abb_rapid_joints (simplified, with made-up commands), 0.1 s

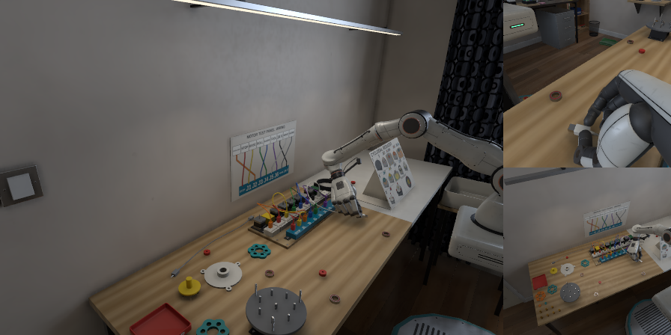R joints 7 63 67 -121 -115 106, 536 -10 32, -51 -17 -84, -32 95 0, 1, tips 24 49 155, 26 80 157, 9 62 96, -14 58 86, -30 57 78. Torso joints 536. Base. Camera 191 1267 717, 57 -75 -35, -80 -61 1
MoveAbsJ [7.4,62.5,67.3,-121.1,-115.3,106.5], v10, fine, tool0;
g_MoveTo 0.7;
Set_thumb [24.4,48.9,155.1];
Set_index [25.7,80.0,157.4];
Set_middle [8.8,61.8,96.4];
Set_ring [-13.6,57.7,85.8];
Set_little [-29.7,57.1,77.7];
Set_torso [535.7];
Set_base [0.0,0.0,0.0];

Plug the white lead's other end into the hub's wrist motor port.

MoveAbsJ [7.4,62.7,67.1,-120.9,-115.6,106.7], v10, fine, tool0;
g_MoveTo 0.0;
Set_thumb [25.3,56.8,151.8];
Set_index [26.9,73.0,153.9];
Set_middle [8.8,61.9,92.4];
Set_ring [-14.1,58.7,81.8];
Set_little [-29.8,58.2,74.7];
Set_base [0.1,0.0,0.0];
